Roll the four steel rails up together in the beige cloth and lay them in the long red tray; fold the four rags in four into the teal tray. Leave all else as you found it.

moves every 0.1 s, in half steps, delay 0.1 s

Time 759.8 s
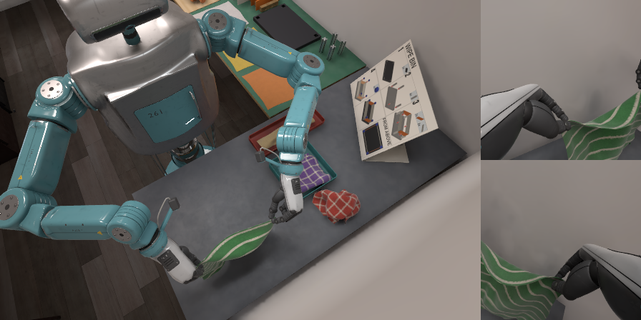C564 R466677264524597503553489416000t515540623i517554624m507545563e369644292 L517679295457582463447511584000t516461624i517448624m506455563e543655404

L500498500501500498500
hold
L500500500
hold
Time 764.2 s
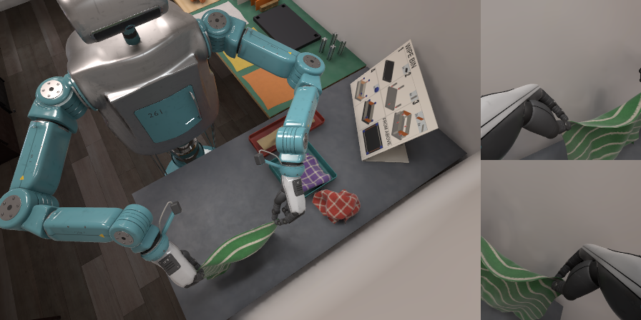C564 R467677261524597502553489416000t515540623i517554624m507545563e370644292 L519677294460584464447511584000t516461624i517447625m506455563e543653402

R504482474498500499500 L521484485
R503482476497500498500 L520484487498500499500
R501486479 L518486490497500498500
R500496488 L511496497
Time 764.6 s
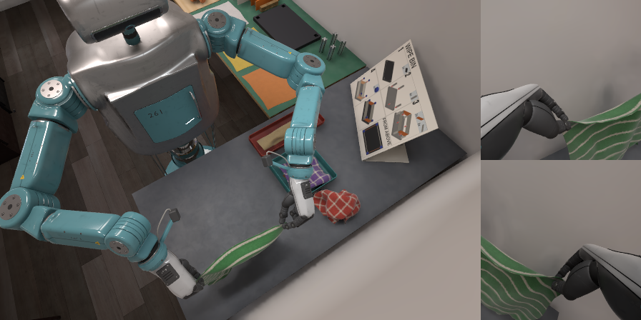C564 R467674256525597501553487416000t515540623i517554624m507545563e371643291 L523674291460584463447512584000t516461624i517447625m506455563e543651400

R496506500498502499500 L504508505
R489518510 L496518514
R485524517 L490522520
R485526521 L486526522e508506521
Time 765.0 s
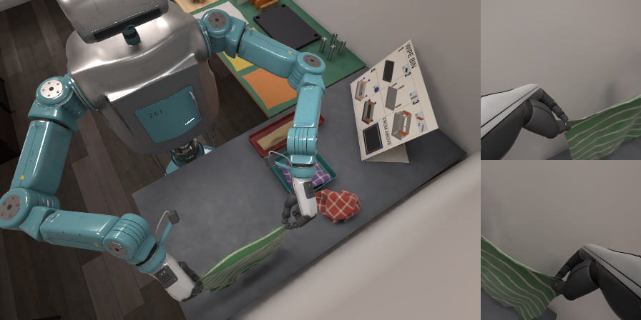C564 R466676256525597499552486416000t515540623i517554624m507545563e369644292 L524675292461584462447514584000t516461624i517447625m506455563e543653403

R482526524e476506501 L486526527
R480524528 L485524528
R479522529 L481524531
R480526532 L480526532
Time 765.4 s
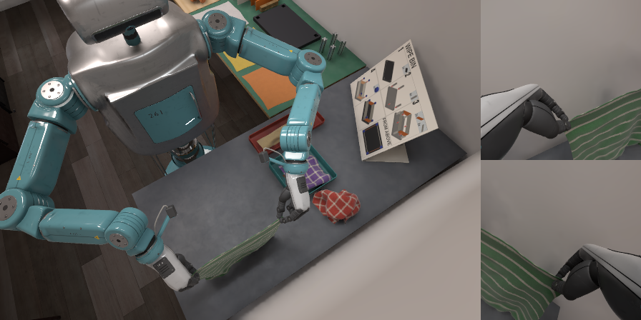C564 R463680261526597499552485416000t515540623i517554624m507545563e365645292 L521680297461584462447514584000t516460624i517447625m506455563e545654407

R480526532 L480526532
R480524532 L480524532
R480524532502498501500 L480524532
R480524532 L477522533502500501500
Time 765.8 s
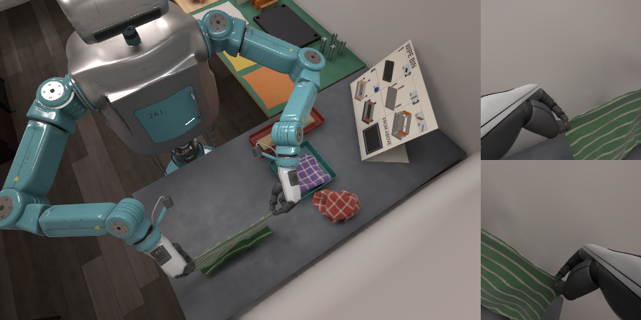C564 R458686269526597499552486416000t515540623i517554624m507545563e359649293 L516686305461584462447514584000t516461624i517447625m506455563e545658414

R480524532503500502500 L479522534503500502500
R478522531505500503500 L480522532505500503500
R479522534505500503500 L480522532505500503500
R479522534505500503500 L480522532506500501500
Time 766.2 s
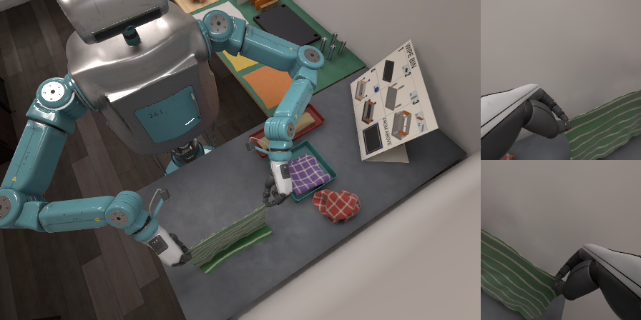C564 R454691276524597502553488416000t515540623i517554624m507545563e354651295 L511691312460584463447511584000t516461624i517447625m506455563e546660419

R480520532505500503500e485500505 L479520534505500503500
R480522532507500504500e485498505 L479522534505500503500
R479520534507500504500 L479522534505500503500
R479522534 L479522534505500503500
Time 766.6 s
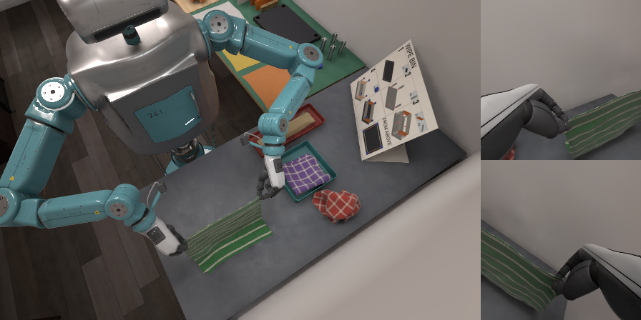C564 R450695282522597505553492416000t515540623i517554624m507545563e352651296 L507695318459584466446508584000t516461624i517448625m506455563e546661422

R480520532505500503500 L480520532505500503500
R477520533506500506500 L478520531507500504500
R479520534507500504500 L479520534507502504500
R479520534507500504500 L478520536507502504500e502498515
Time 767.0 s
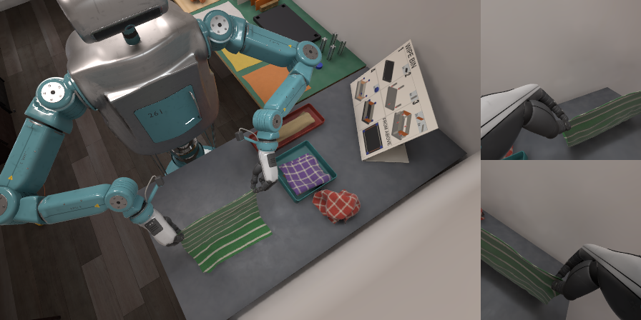C564 R445700289519598509553497415000t515540623i517554624m507545563e349653297 L503699326457585469446503584000t515461624i517448625m506455563e545663426

R479518534507500504500 L478518536507500504500e502498515
R479516534507500504500 L479516534507500504500e500500514
R479518534507498504500 L479518534507500504500
R477520533508500505500 L477518533507500504500
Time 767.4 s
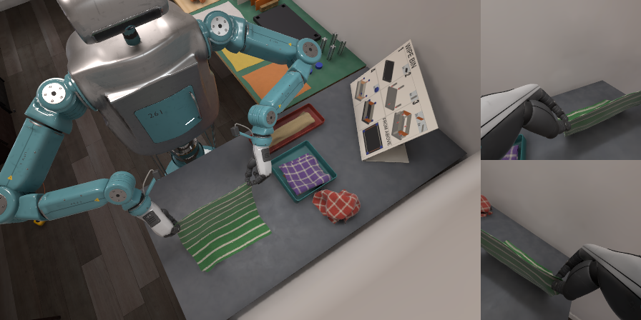C564 R440704298516598514553503415000t515540623i517554624m507545563e345655299 L497704334454585474446497584000t516461624i517448625m506455563e546663431

R477518533508500505500 L479518534507500504500
R479518534507500504500 L479518534508500505500
R478518536507500504500e492500505 L479518534507500504500
R478518536507500504500 L479518534507500504500
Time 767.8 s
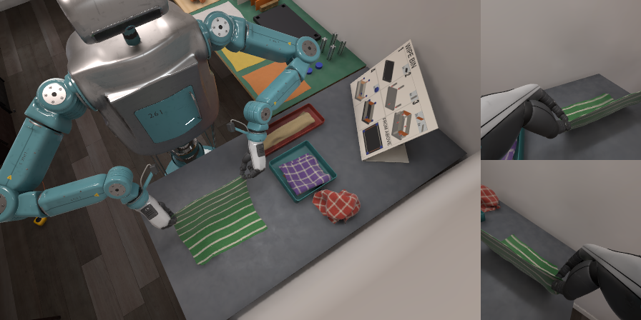C564 R435708306513597519553509416000t515540623i517554624m507545563e343656300 L492708342451584478446490584000t515460624i517448625m506455563e545664434

R481516531506500506500 L480518532507502504500
R488510519 L487512520
R496504507
hold
